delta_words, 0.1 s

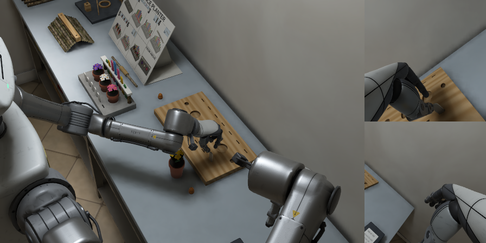R 244 812 520, 0 100 0, 79 0 61, 104, tips 9 -10 133, 25 112 135, 7 113 135, -11 113 131. L 133 1225 1017, 12 99 7, -86 14 -49, 5, tips 16 -35 134, 17 -66 135, 7 -47 80, -11 -44 71. Base. Camera 1327, 2 73 68, 100 -2 0

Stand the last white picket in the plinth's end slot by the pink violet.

R right 0 tipaway 0 L right 1 down 5 open 1t500500500i500500500m500500500r500500500 B500500500
